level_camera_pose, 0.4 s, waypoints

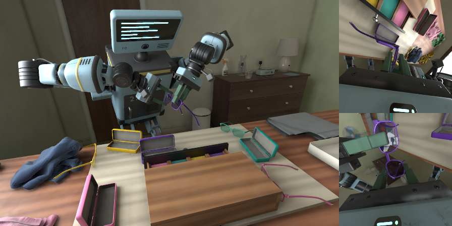R -22 229 705, 73 57 37, -52 82 -25, 45. L 21 226 645, -50 83 -24, -70 -56 -45, 18. Base. Camera 1277, -2 39 92, 100 5 0
R494557426573557537448582475045 L505556411450583476430444455018 B500500500

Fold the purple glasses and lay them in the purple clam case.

R494557426573558537448582474041 L507554412
